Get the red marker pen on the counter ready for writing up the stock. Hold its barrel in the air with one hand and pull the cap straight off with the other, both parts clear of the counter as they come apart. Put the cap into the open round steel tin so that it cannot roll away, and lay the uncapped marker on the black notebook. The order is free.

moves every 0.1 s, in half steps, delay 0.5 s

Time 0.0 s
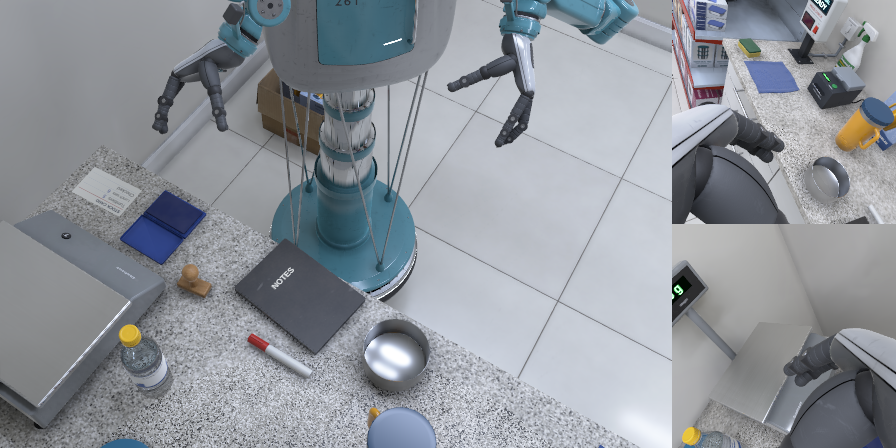C558 R447717434491548413410533528096t515488623i521606624m504606625e420648482 L562722446427554458435464567096t515512623i521394624m504394625e630730515

hold
R500504500 L500504500
R500512500e513494505 L500512500e493522496
R500522500e522496510 L500522500e488540493
R501532498e522508510 L501534498e489552491
R501542498e520520505 L501544498e490558494
R500552500e523526499 L498552499e490564497
R501554498e519532495 L498554499e491562500
R502548497502500501500e511538493 L500548500e493556496
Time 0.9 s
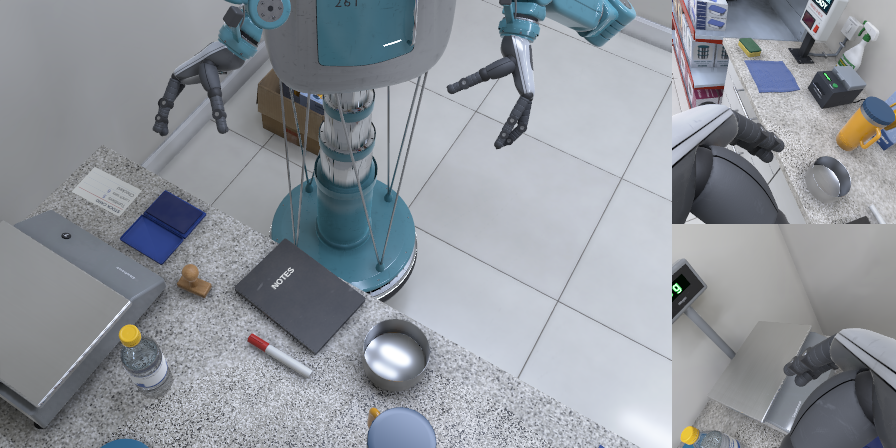C558 R447718434491548413410533527096t515488623i521606624m504606625e421648482 L562724446427554458435464567096t515512623i521394624m504394625e630732515

R500546496e504540493 L500542500e493552492
R499548493503500499500e503544490 L500542500e493552492
R501548494503500499500e501544489 L500540500e494550490
R501548494504500500500e502546488 L501542498e496550491
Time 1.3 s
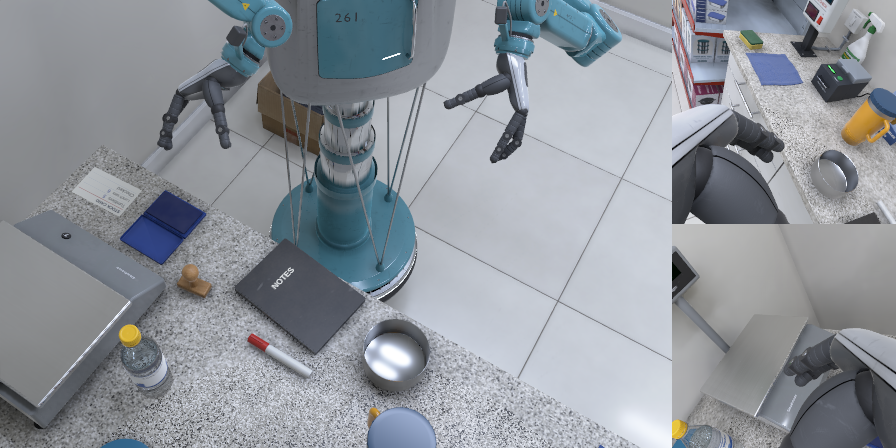C558 R447728434491548413410533527096t515488623i521606624m504606625e426651483 L562734445427554458435464567096t515512623i521394624m504394625e627744514

R501552494e504546484 L501544498e495550493
R502550492502500501500e504546484 L500542500502500501500e496550491
R502550492503500502500e504546484 L500540500e495550488
R502552492e504548484 L500542500e495550488
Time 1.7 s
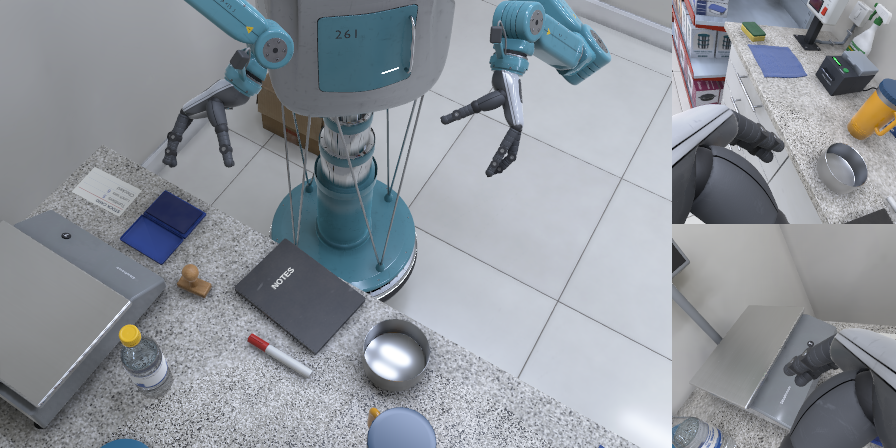C558 R447739433491550414410533528096t515488623i521606624m504606625e427660481 L562743445427554458435464567096t515512623i521394624m504394625e626756513

R502552492503500499500e502548485 L500542500e495552488
R502554492504500500500e503548483 L500542500e494552490
R499550493e503546483 L500540500e493550487
R500552491503500502500e504548481 L500542500e493552489
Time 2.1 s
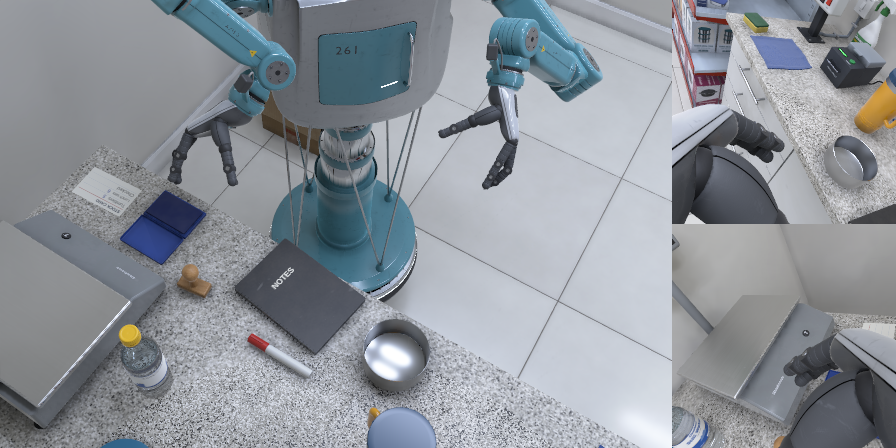C558 R448749431491551415409531529096t515488623i521606624m504606625e428669478 L562752445427554458435464567096t515512623i521394624m504394625e625766512

R502552492504500500500e504548481 L498542499e495550488
R502554492504500500500e505546482 L500548496e499548490
R502546492e501544487 L502546492503500499500e499546486
R501534494502500501500e497538494 L503536495e499538481
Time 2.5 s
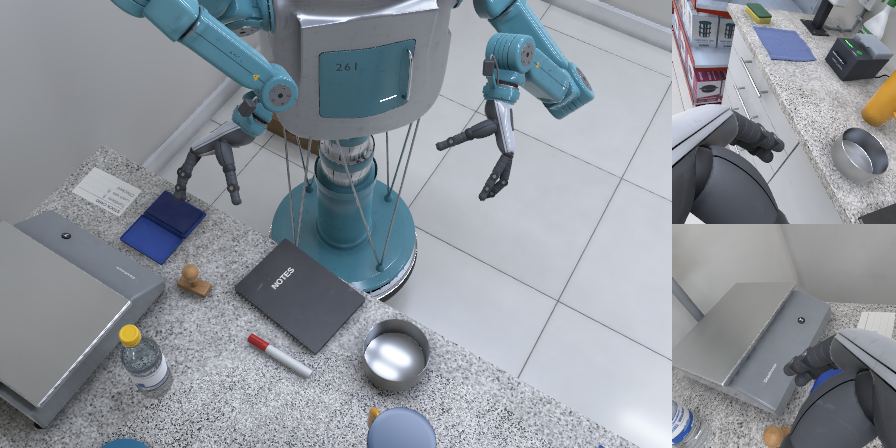C558 R448761430490554416409530530096t515488623i521606624m504606625e429680475 L562761445427554458435464567096t515512623i521394624m504394625e624777510

R500520496e498522496 L500520496502500501500e500520488
hold
hold
hold
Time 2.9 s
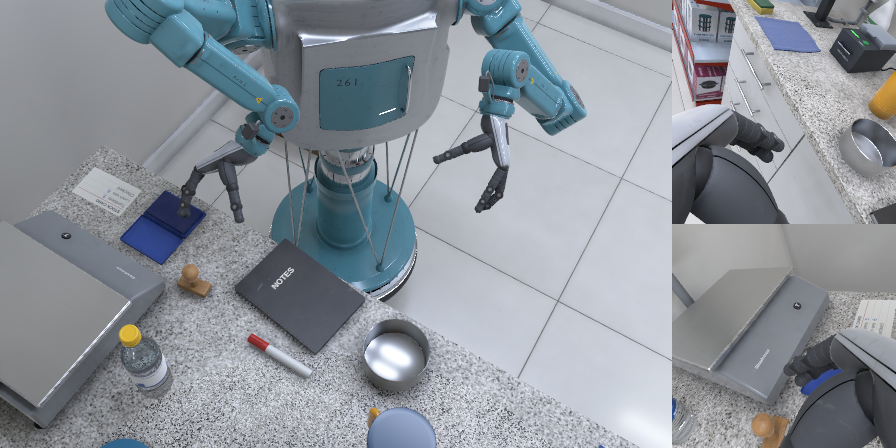C558 R448772428490556418409529530096t515488623i521606624m504606625e430690471 L562771445427554459435463567096t515512623i521394624m504394625e623788507

R500502500 L500502500
hold
Rm500499500
Ri498500500m500488501
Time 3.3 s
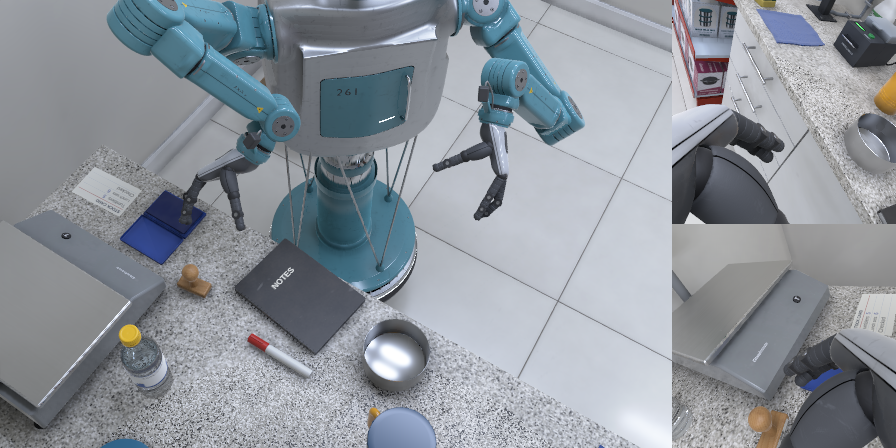C558 R448775427490556418409529531096t515488623i521606624m504606625e429695470 L562774444427554459435463566096t515512623i521394624m504394625e623793505

Ri496500500m500457488
Ri495500500m501443464
Rm502458455
Ri498500500m502482467
Rm501496486
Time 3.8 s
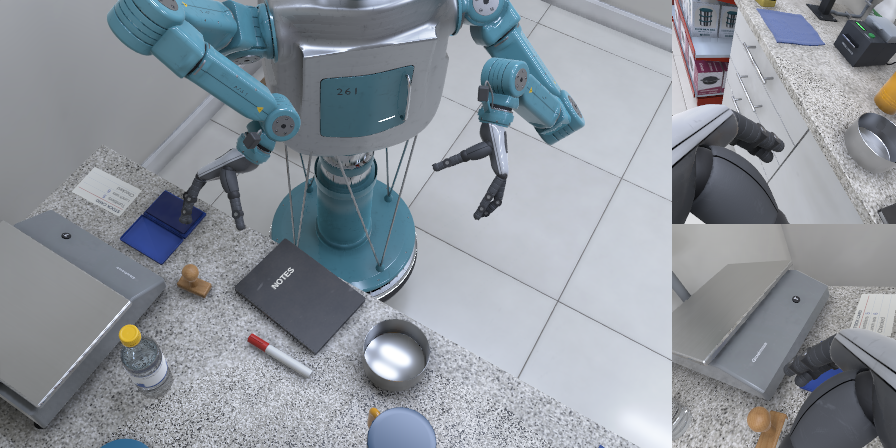C558 R448776428490556418409528531096t515488623i521606624m504605625e429695470 L562775444427554459435462566096t515512623i521394624m504394625e623793505

Rm500498493
Rm500499495
hold
Rm500500499 Li498500500m500512501
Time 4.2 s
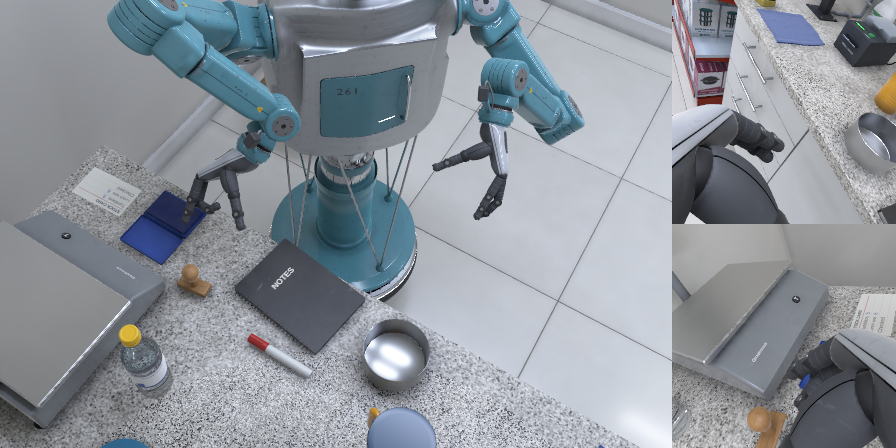C558 R448776428490556418409528531072t515488623i516604624m505546586e429695470 L562775444427554459435462566096t515512623i521394624m504394625e623793505

Li496500500m500543488
Li495500500m501558464
Lm502542455
Li498500500m502518467
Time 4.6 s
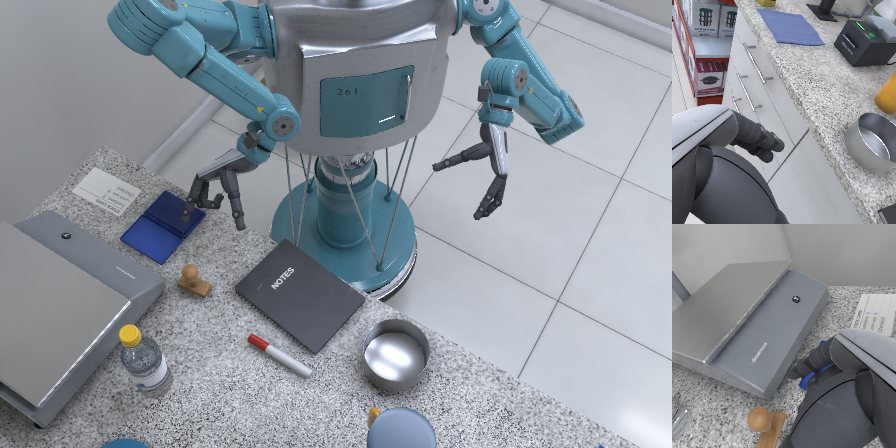C558 R448776428490556418409528531072t515488623i516605624m506543575e429695470 L562775444427554459435462566096t515512623i521394624m504394625e623793505

Lm501504486
Lm500502493
hold
R505502491501494503500t500505501i500496501e496506495 Lm500500497
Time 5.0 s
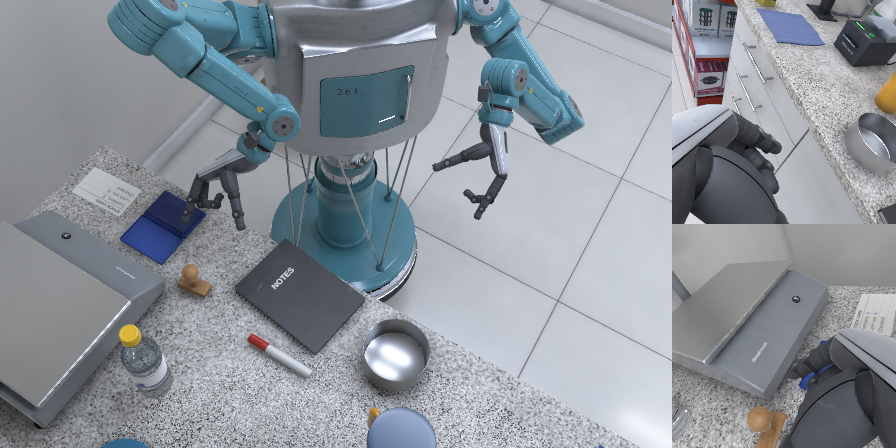C558 R448776428490556418409528531072t515488623i516606624m506543574e429695470 L562775444427554459435462566076t515512623i517395624m505448601e623793505

R516506475502480505500t500510501i500490501e489520487
R527510460501468507500t500512501i500488501e481530480
R530512455498464508500t500513500i500487500e476534477
R527512456498462508500t500512500i500487500e476536482
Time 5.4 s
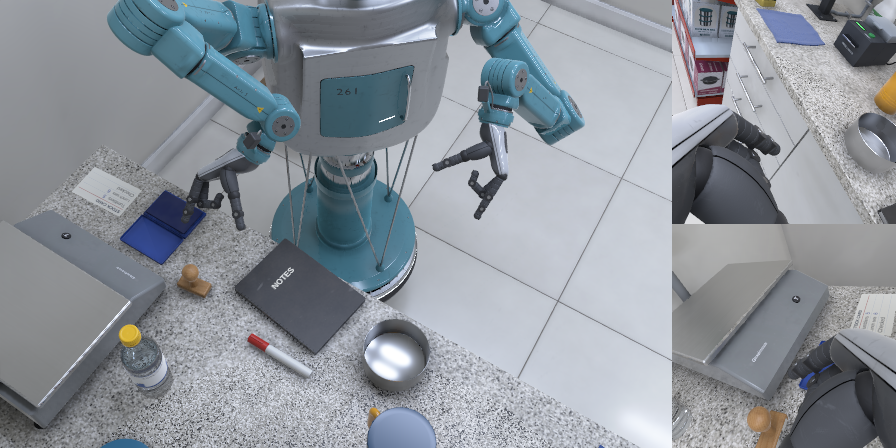C558 R448776428490556418409528531072t515488623i516606624m506543574e429695470 L562775444427554459435462566072t515512623i516395624m506457576e623793505

R527514456498462508500t500512500i500487500e477532487
R527516456498462508500t500513500i500487500e484524491
R527518456500462509500t500504500i500496500e492516493
R526518457500464509500t501515498i501486498m500500498e494512494
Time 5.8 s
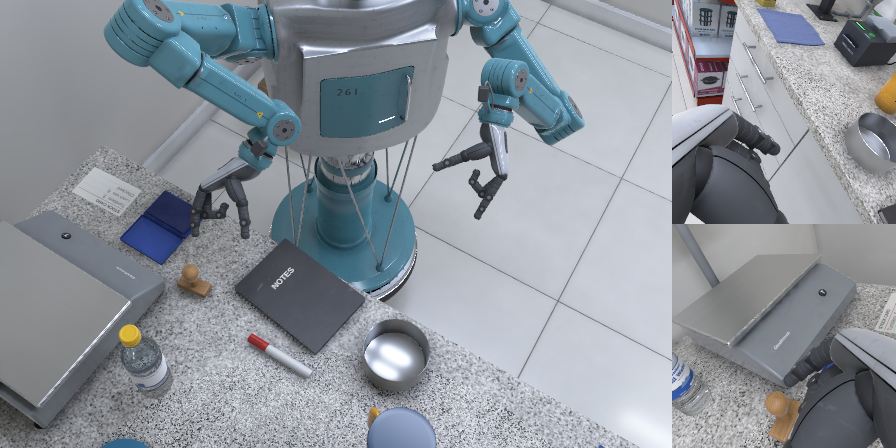C558 R454777420503556417404524512051t515501624i516591625m506543574e426700466 L562774444427554459435462566072t515512623i515394624m506456575e623793505

R526520457498464508500t500501500i500498500m500501500
R527522456499462506500t499502500m500500501
R527522456501462507500t499498501i499504501m500500501
R526522457500464509500
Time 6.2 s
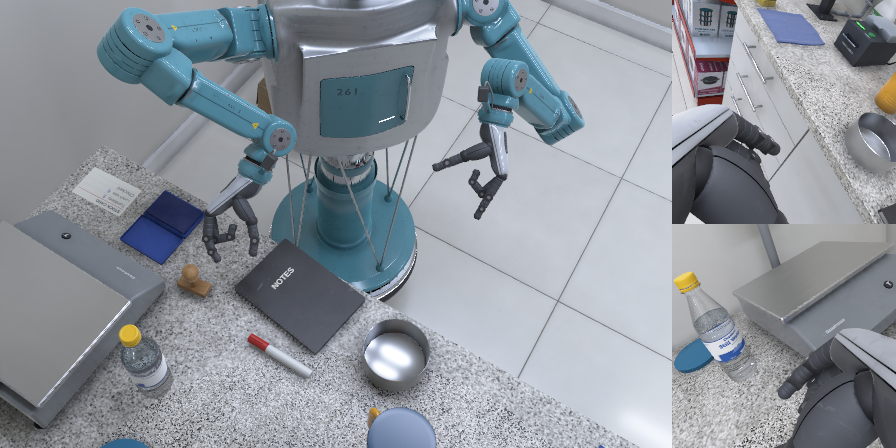C558 R459780412520556420402518489031t515514624i516577625m506543574e423705464 L562775444427554459435462566072t515512623i515394624m506456575e623793505

R526524457500464509500
R526528457501462507500
R525528459499462506500
R525528459498462508500e493526487
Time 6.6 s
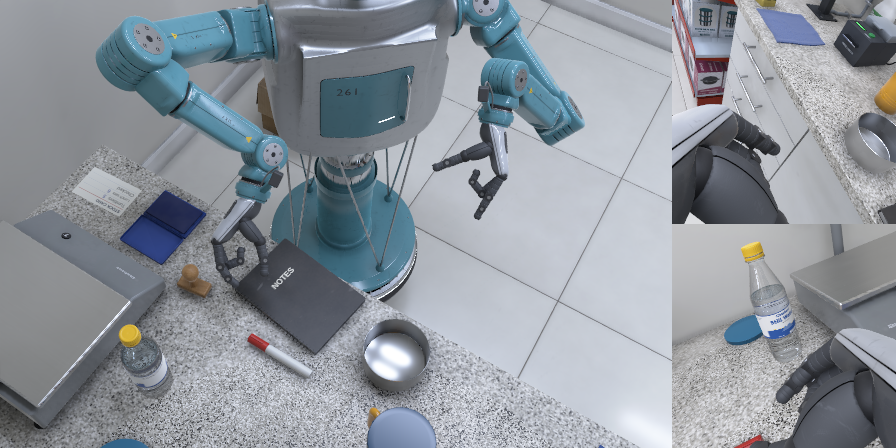C558 R466785403537558427408512463025t515519624i516574625m506544574e423708463 L562775444427554459435462566072t515512623i515394624m506456575e623793505

R525528459500462509500e493528487
R524528461501464507500
R522528462499468506500
R517522470499476506500
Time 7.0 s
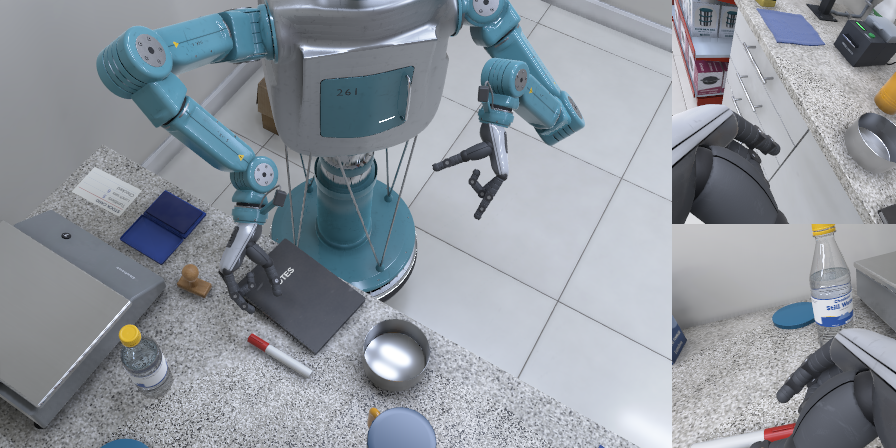C558 R473791393553561441423506437025t515519625i515575625m506544574e422712460 L562775444427554459435462566072t515512623i515394624m506456575e623793505

R508512486501486503500
hold
hold
hold
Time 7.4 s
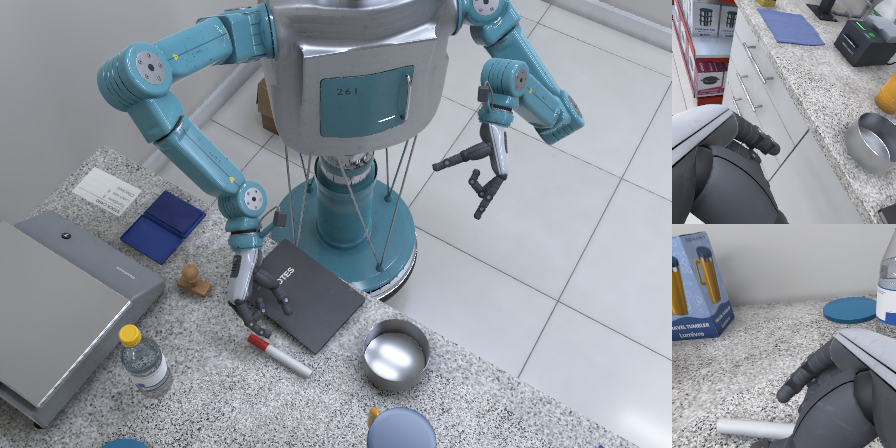C558 R478796386562564454439502421025t515519625i515575625m506544574e422716458 L562775444427554459435462566072t515512623i515394624m506456575e623793505

R504514481t500504500i500496500
R508530465500502500500t501510499i501492499m500500499
R510542458t500503500i500498500m501500500
R510544462500502500500t500507499i500494499m500500499
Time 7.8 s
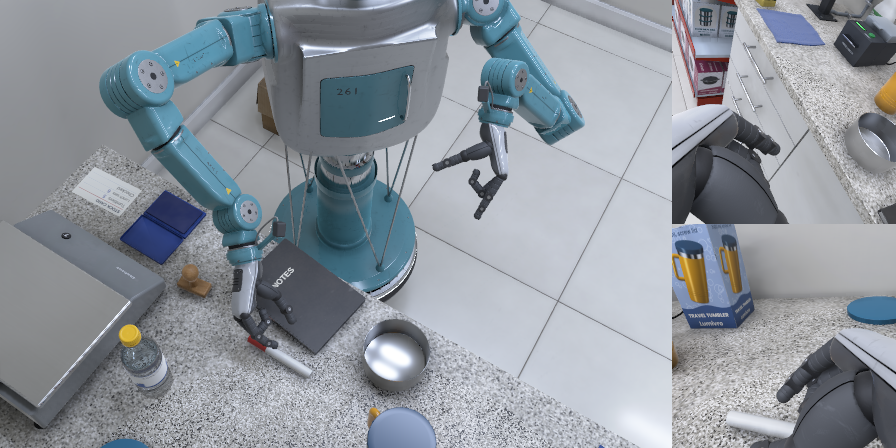C558 R480798384565565460446501416025t515519625i515575625m506544574e422719456 L562775444427554459435462566072t515512623i515394624m506456575e623793505

R510538474t499498500i499501500m500500501 L500500500
R509534484t500498500
R507526492
R505518496
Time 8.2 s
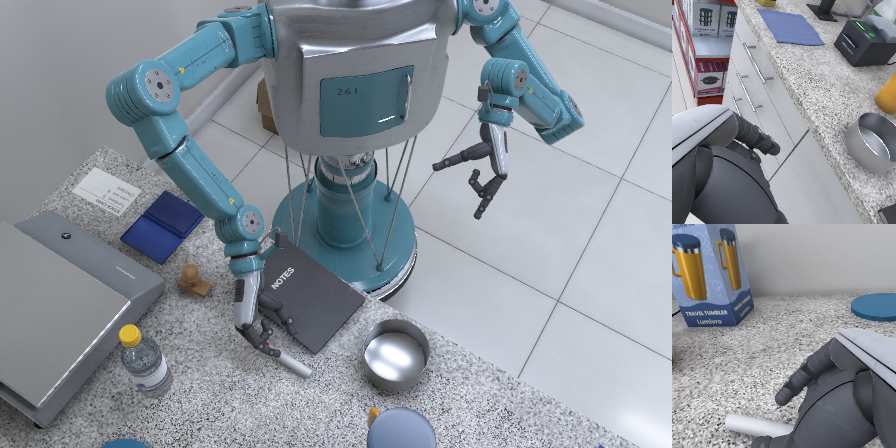C558 R481803379564565459446501416017t515525624i516569625m506543574e425721454 L562775444427554459435462566072t515512623i515394624m506456575e623793505

R503512499
R502512501500500500500
Ri500501501
Rt498499500
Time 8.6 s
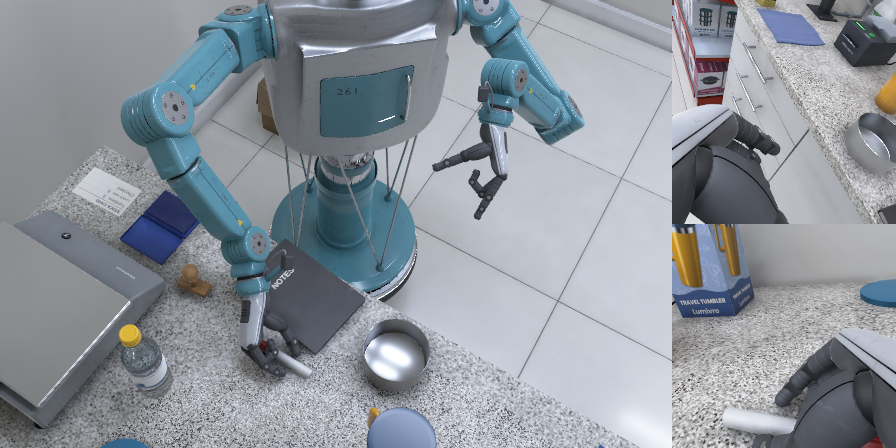C558 R483811374564565459445501416017t515524624i515570625m506543575e430728449 L562775444427554459435462566072t515512623i515394624m506456575e623793505

Ri499502501
R502508504t497499500
R504506505t498502500i499498500
R504506505t499504500i500494500
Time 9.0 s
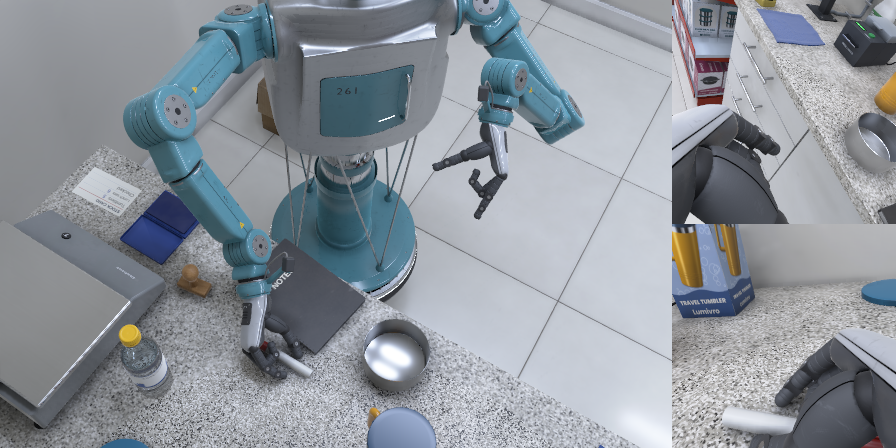C558 R483811373564564458445500416018t517524624i516569625m506543574e431730448 L562775444427554459435463566072t515512623i515394624m506456575e623793505

Rt499504500
Rt499504500i500493499
Rt499504500i500493500
Rt499504500
Rt499500500i500495500
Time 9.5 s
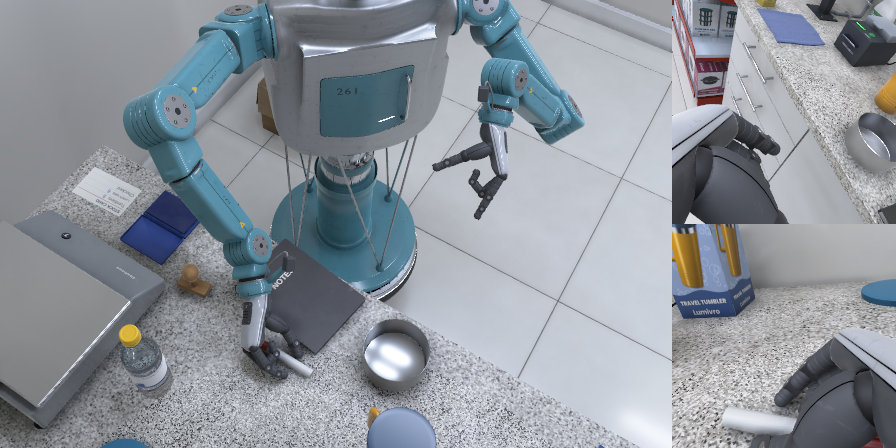C558 R483811373564564458445500416018t516524624i515570626m506543574e431730448 L562775444427554459435462566072t515512623i515394624m506456575e623793505

Ri501493500
Ri501493500
Rt500507498i501493497
Rt501521494i503483492m500500497
